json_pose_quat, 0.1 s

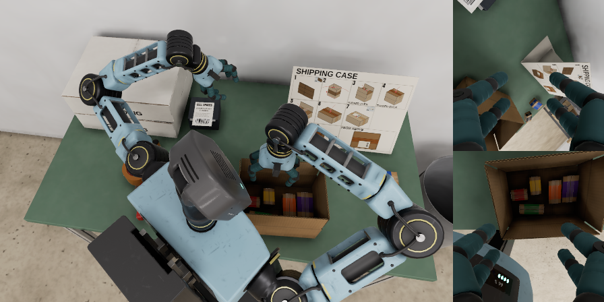R 271 -21 328, -2 3 -100, 58 -82 -4, 75, tips 19 -46 131, 19 46 131, -19 46 131, -19 -46 131. L 398 271 342, 49 -20 -85, 86 0 50, 48, tips 19 32 131, 19 -32 131, -19 -31 131, -19 32 131. Base. Camera -57 -200 1062, 35 37 -86, 70 -72 -2
{"right": {"position": [0.271, -0.021, 0.328], "rotation": [0.018, -0.953, -0.302, 0.003], "gripper": 0.075, "thumb": [0.019, -0.046, 0.131], "index": [0.019, 0.046, 0.131], "middle": [-0.019, 0.046, 0.131], "ring": [-0.019, -0.046, 0.131]}, "left": {"position": [0.398, 0.271, 0.342], "rotation": [0.251, 0.698, 0.661, 0.117], "gripper": 0.048, "thumb": [0.019, 0.032, 0.131], "index": [0.019, -0.032, 0.131], "middle": [-0.019, -0.031, 0.131], "ring": [-0.019, 0.032, 0.131]}, "base": [0.000, 0.000, 0.000]}

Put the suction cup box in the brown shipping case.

{"right": {"position": [0.360, -0.001, 0.315], "rotation": [0.069, -0.987, -0.147, 0.007], "gripper": 0.076, "thumb": [0.018, -0.046, 0.131], "middle": [-0.019, 0.046, 0.132]}, "left": {"position": [0.399, 0.271, 0.341], "rotation": [0.251, 0.698, 0.661, 0.116], "gripper": 0.047, "index": [0.019, -0.032, 0.132], "middle": [-0.019, -0.032, 0.131]}}
